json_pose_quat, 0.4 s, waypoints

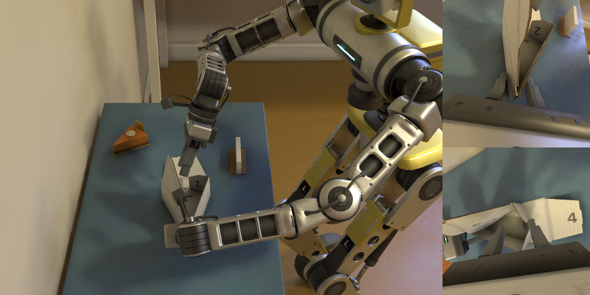R 507 -23 849, 43 20 -88, -26 -91 -33, 48. L 546 113 783, -21 -72 -67, -96 27 1, 36. Base. Camera 870 1052 1835, -30 -71 -63, -92 39 0
{"right": {"position": [0.507, -0.023, 0.849], "rotation": [0.140, -0.955, 0.164, -0.203], "gripper": 0.048}, "left": {"position": [0.546, 0.113, 0.783], "rotation": [0.328, 0.551, -0.728, 0.244], "gripper": 0.036}, "base": [0.000, 0.000, 0.000]}

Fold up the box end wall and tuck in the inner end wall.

{"right": {"position": [0.479, -0.102, 0.867], "rotation": [0.039, -0.953, 0.150, -0.261], "gripper": 0.056}, "left": {"position": [0.546, 0.113, 0.781], "rotation": [0.327, 0.551, -0.728, 0.244], "gripper": 0.031}}
